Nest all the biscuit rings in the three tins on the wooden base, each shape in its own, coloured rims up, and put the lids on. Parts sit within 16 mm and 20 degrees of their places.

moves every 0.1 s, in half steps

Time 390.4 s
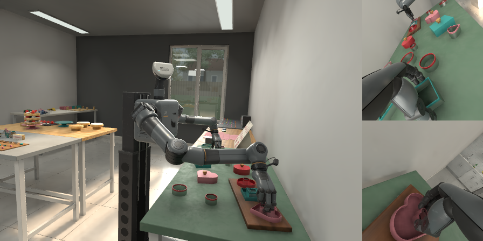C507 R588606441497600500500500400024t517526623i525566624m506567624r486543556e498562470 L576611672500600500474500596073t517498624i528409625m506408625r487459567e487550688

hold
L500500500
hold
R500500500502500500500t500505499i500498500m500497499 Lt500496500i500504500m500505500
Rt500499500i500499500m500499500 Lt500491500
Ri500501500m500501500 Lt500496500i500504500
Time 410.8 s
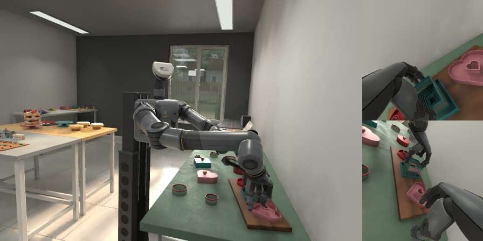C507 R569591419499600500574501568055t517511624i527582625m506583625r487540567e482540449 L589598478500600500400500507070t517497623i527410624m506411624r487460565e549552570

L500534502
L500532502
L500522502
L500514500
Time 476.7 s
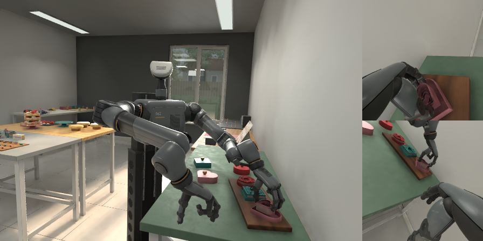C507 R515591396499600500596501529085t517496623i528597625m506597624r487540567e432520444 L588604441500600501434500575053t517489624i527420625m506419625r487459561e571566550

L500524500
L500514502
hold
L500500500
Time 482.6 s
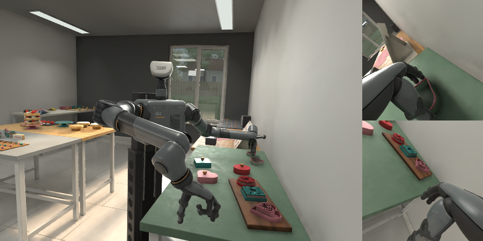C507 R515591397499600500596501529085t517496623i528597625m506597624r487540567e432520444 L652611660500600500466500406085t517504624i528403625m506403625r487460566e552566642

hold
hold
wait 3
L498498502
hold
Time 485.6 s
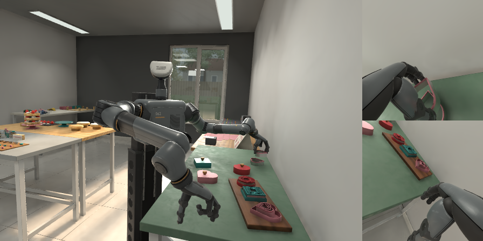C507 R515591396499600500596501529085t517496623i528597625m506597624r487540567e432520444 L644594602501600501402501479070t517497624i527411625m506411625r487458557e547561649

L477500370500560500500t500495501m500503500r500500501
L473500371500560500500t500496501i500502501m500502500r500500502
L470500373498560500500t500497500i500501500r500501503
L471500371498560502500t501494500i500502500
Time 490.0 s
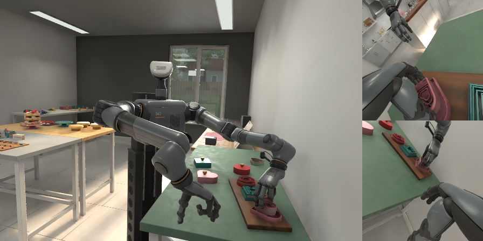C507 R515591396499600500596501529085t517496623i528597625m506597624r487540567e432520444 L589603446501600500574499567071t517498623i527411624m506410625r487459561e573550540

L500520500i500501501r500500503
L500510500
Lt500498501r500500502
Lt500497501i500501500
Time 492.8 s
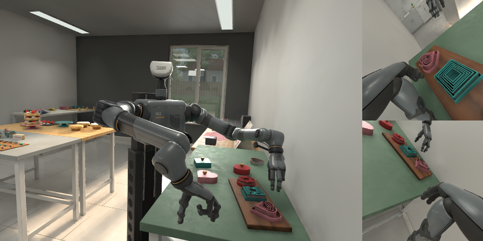C507 R515592396499600500596501529085t517496623i528597625m506597624r487540567e432520444 L612597482501600500515500599096t517511622i528400625m506395625r487460566e587558588

L552500612500440502500
L548500613500440502500
L546500613500440500500
L543500615500440500500
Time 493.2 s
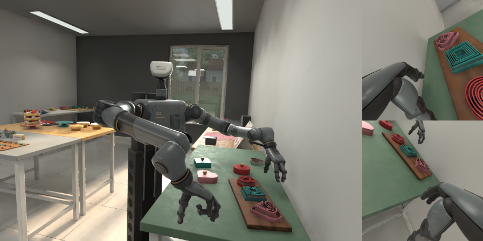C507 R515591397499600500596501529085t517496623i528597625m506597624r487540567e432520444 L623597507501600500470500595096t517511622i528400625m506395625r487460566e583555613

L539500616500440502500
L535502618502440502500
L531502619502440500500e452494574
L530502621500440500500
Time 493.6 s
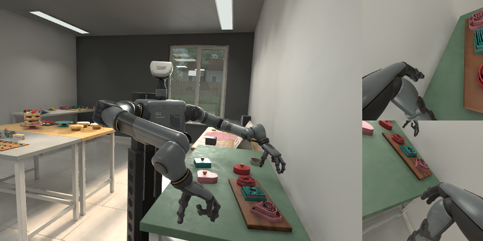C507 R515591396499600500596501529085t517496623i528597625m506597624r487540567e432520444 L630597532501600500431501572096t517511622i528400625m506395625r487460566e574551631

L530502621500440502500
L528504623502440502500
L526504622502438500500
R502500500 L522504626502438500500
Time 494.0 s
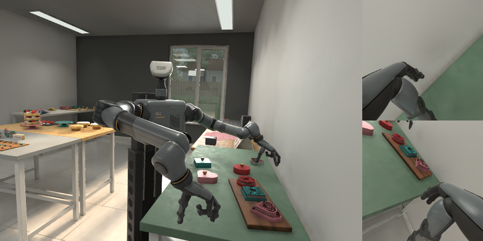C507 R515591396499600500596501529085t517496623i528597625m506597624r487540567e432520444 L636596558501600499406501535096t517511622i528400625m506395625r487460566e562554642

L518504625502438502500
L515504627500438502500
L514504625500438502500e459512521
R498500500 L514506625502438502500
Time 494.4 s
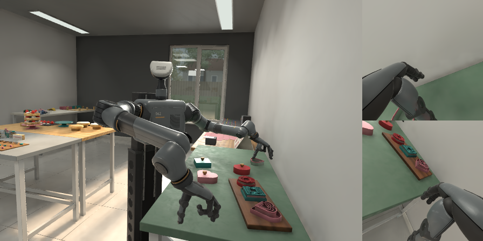C507 R515592397499600500596501529085t517496623i528597625m506597624r487540567e432520444 L640596585501600499401501490096t517511622i528400625m506395625r487460566e551557648

L512510623502440502500
L511518616502442502500
L509534588502456502500
L505546551500472502500
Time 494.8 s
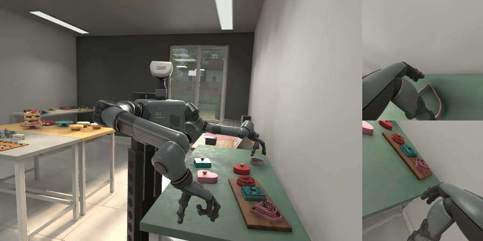C507 R515591397499600500596501529085t517496623i528597625m506597624r487540567e432520444 L642599609501600500412501452096t517511622i528400625m506395625r487460566e545560650

L501536522e496506497
L499516506502496500500
hold
hold
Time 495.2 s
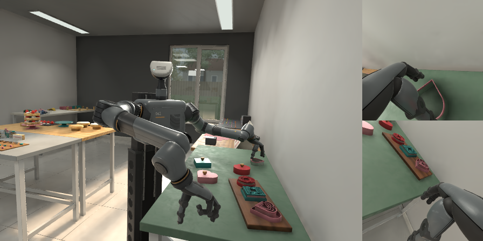C507 R515592396499600500596501529085t517496623i528597625m506597624r487540567e432520444 L642604612501600501415501447096t517511622i528400625m506395625r487460566e545561649

hold
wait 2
L498500498
hold
hold
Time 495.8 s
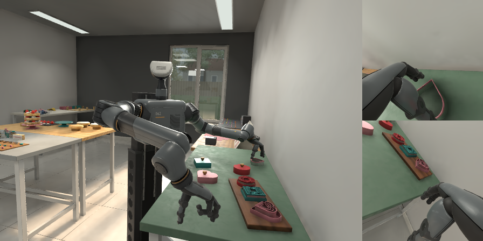C507 R515592396499600500596501529085t517496623i528597625m506597624r487540567e432520444 L642604611501600501415501447096t517511622i528400625m506395625r487460566e545561649

hold
L498510500
L496518499500498500500
L498526500
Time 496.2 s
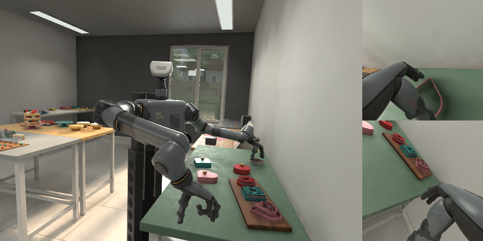C507 R515592396499600500596501529085t517496623i528597625m506597624r487540567e432520444 L641606611501600501416501446096t517511622i528400625m506395625r487460566e545562649

L500528500
L500526500
L500518500
L500508500
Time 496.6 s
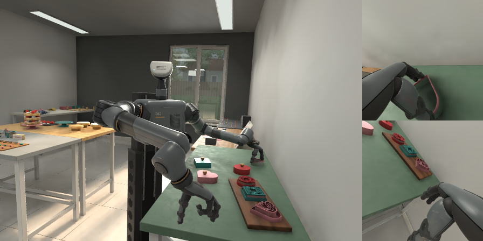C507 R515592396499600500596501529085t517496623i528597625m506597624r487540567e432520444 L642611611501600501416501446096t517511622i528400625m506395625r487460566e544564648

L500502500
hold
hold
R505500527t500507500i499494500m500494500 Lt500496501i500503499m500505500
R511502556500498500500t500512500i499488500m500489500
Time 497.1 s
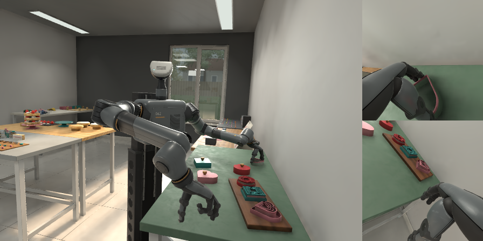C507 R516592400499600500596501529078t517500623i528594625m506594624r487540567e431520445 L642611611501600501416501446093t517509623i528402625m506397625r487460566e544564648

R513502586500494500500t500513500i499488500m500488500 Lt500496501m500505500
R518502607500490500500t500512500i499488500m500488500e471474506 Lt500496501i500499500m500501500
R521502618500490500500t500512500i499488500m500488500e475474507 Lt500490502i500503501m500504500r500500499
R522502622502490500500t500511500i499488500m500488500e483478506 Lt500482503i499508502m500508501r500500497
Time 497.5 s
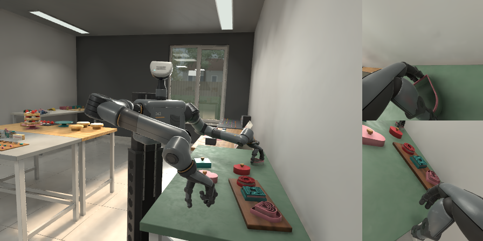C507 R520592423499600500594501535046t517515624i526578625m506578625r487540567e424515446 L642611611501600501416501446086t517504624i528402625m506401625r487459566e544564648

R520504622502490498500t500509500i500495500m500495500e491478505 Lt501478502i499512502m500511501
R520504620500490498500t500502500i500496500m500495500 L500498500m500510500r500500497
R520504620500488500500t500502500 L498482500r500500497
R522504620502488500500m500498500 L498460498498504500500i499512501e503482508
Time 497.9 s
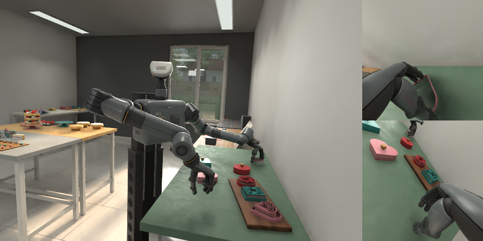C507 R525593450499600499590501543035t517520624i526572625m506572625r487540567e424510447 L641609611501600501416501446084t516502625i528403625m506402625r487459562e544564648

R522504622502490500500t500508499i500495499m500496499r500500498 L498432482500516500500r500500497
R520504622502490500500t500501500i500499500m500499500r500499500e536482499 L495418459500530500500
R518504619502490500500i500501500m500501500r500500501e544482500 L490436422500546500500i499510501r500499497
R521504618500490500500r500500501e552486501 L488466392502556500500
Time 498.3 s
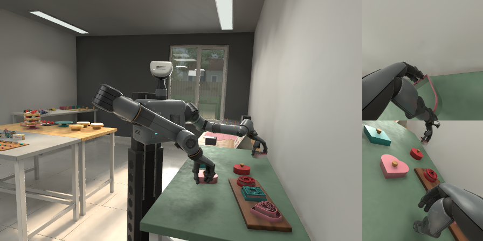C507 R530594476498600500587501549032t517523623i526571624m506571624r487540567e431506446 L640595599501600500404501471084t516503624i528403625m506402625r487459558e546558650

R520504620500490500500t500499500 L488486377502560500500t501482501m500508500r500499498
R520504620502490500500 L488496375500560500500t501483502i499509502r500499498
R520504620502490498500 L489500373500560500500t501484502r500499499
R520504620502490498500 L486500375500560500500t502485502m500507501
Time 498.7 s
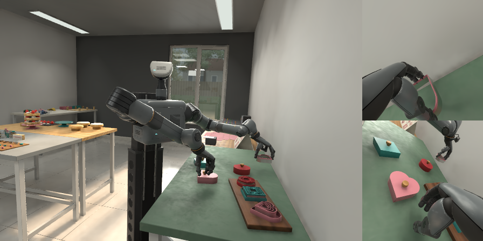C507 R534595503498600500583501556033t517522623i526572625m506572624r487540567e444509446 L638594571501600501401501516084t516503624i528403625m506402625r486458557e555555647

R521504618502490498500 L482500375498562502500t502483502m500507500e552478471
R522504612500490498500 L478500374498562502500t502481502i499510501m500509500e555474465
R518506591500492498500 L476500376498560500500t501480502i499511501
R511508566 L474500379498560500500
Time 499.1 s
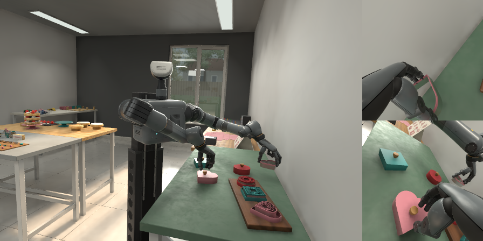C507 R539597525499600500579501561033t517522623i526572625m506572624r487540567e460518449 L633594545500600501419500558084t517503624i528403625m506402625r486457557e567550639

R503506535502498500500 L470500375498562500500
L470498375500560500500
R500500498 L468498377500560500500
L466500378498560500500t501481501i499510501m500508500
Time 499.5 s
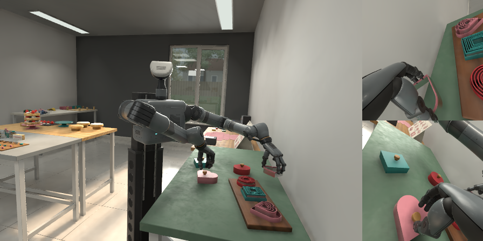C507 R539597527499600500579501561033t517522623i526572625m506572624r487540567e463520450 L626594518501600502453499588084t517503624i528403625m506402625r486457557e580548624

L459500380498560500500
L455500381498560500500
L451500383498560500500t501483502i499509501
L449500382500560500500t501485502m500507500
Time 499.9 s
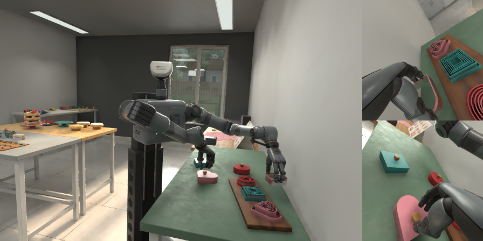C507 R539597527499600500579501562033t517522623i526572625m506572624r487540567e463520450 L617595492501600501497499600084t517503624i528403625m506402625r486457557e587553603

L445498386500560500500t501486502i500508501m500506500
L440498389500560500500t501486502i500507501
L436500393500560500500m500505500
L431500394498560500500
